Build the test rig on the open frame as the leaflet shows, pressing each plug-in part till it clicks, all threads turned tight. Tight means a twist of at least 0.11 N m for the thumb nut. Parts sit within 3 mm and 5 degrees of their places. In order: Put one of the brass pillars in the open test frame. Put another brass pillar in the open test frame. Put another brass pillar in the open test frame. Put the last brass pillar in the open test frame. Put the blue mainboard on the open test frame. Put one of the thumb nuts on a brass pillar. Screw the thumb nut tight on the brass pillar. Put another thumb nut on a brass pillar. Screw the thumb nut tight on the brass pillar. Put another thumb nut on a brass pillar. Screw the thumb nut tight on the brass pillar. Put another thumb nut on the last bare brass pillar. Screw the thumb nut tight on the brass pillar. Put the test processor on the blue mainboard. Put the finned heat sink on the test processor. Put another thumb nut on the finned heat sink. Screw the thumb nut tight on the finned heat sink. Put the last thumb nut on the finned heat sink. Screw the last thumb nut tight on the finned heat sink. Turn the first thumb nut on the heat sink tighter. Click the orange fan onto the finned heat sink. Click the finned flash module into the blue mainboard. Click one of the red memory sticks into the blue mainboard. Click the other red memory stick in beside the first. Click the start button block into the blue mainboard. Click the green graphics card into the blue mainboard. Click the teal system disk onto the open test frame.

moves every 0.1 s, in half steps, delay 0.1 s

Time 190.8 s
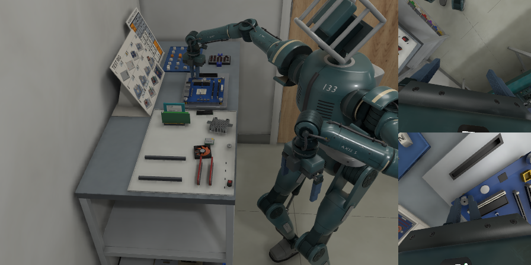C537 R479754697500600499584500446018e546679668 L558701446499600500550500413110e627669422

R498502500500622500500
R498502500502614500500
R498502498502572500500
R498502498500528500500
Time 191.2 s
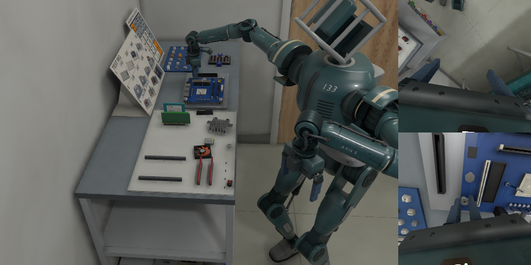C537 R479754697500600499517499401018e545679668 L558701446499600500550500413110e627668422

hold
hold
R498502498500498502510
R498502498500498502508
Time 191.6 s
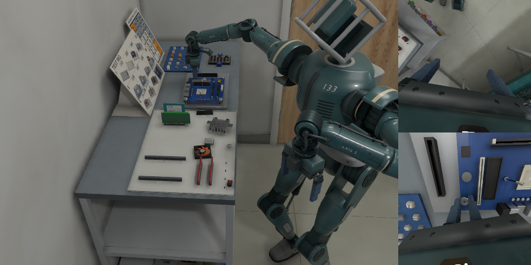C537 R479754697500600499511499401017e545679668 L558701446499600500550500413110e627668422

R500500500500500500500
hold
R500500502500492500500
R500500500500450500500
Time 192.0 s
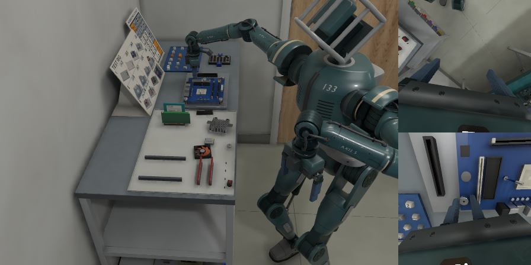C537 R479754696500600499512499401025e546679668 L558701446499600500550500413110e627668422

R500500500500404500500
R500500500500382500500e502504502
R500500500500378500500
R500500500500378500500
